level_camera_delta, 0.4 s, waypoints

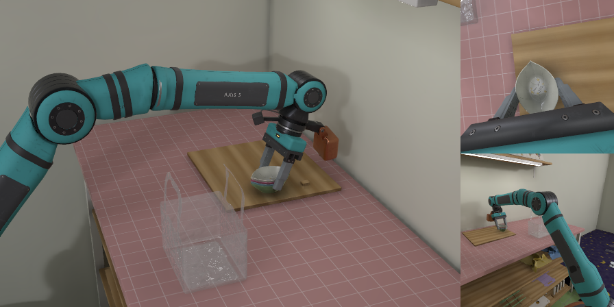R 92 746 1358, -34 93 -16, -44 0 90, 69. Camera 790, 0 45 89, 100 0 0

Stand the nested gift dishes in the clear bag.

R496455497500485500490
